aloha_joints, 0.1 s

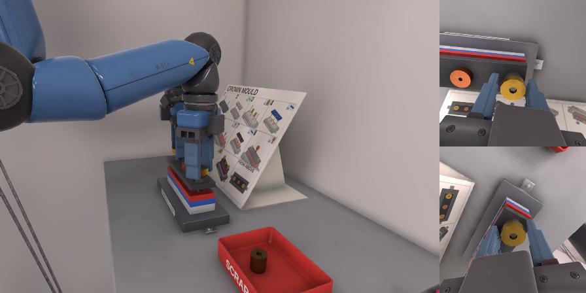R joints -26 8 98 0 -106 74, 447 -40 971, 0 0 -100, -74 -67 -1, 43. L joints -15 4 103 0 -107 -169, 446 115 970, 0 0 -100, 8 100 0, 43. Torso joints 831. Base. Camera 269 -539 1159, 39 88 -26, 92 -40 3
[-0.268, 0.078, 1.790, 0.000, -1.869, -2.953, 0.46, -0.446, 0.148, 1.705, 0.001, -1.847, 1.285, 0.46, 0.831, 0.000, 0.000, 0.000]

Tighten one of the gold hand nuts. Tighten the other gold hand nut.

[-0.268, 0.079, 1.791, 0.000, -1.871, -2.801, 0.46, -0.446, 0.148, 1.704, 0.002, -1.846, 1.132, 0.46, 0.831, 0.000, 0.000, 0.000]
